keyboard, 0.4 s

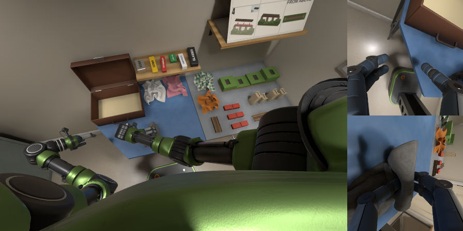R -125 890 282, 74 58 35, 52 -82 25, 8, tips 0 -12 144, 12 13 146, -12 13 146. L -497 817 218, 15 91 39, 87 -31 38, 60, tips 0 39 145, 12 -38 147, -12 -38 146. Base. Camera 939, 0 91 41, 100 0 0

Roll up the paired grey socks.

R> a1 x8
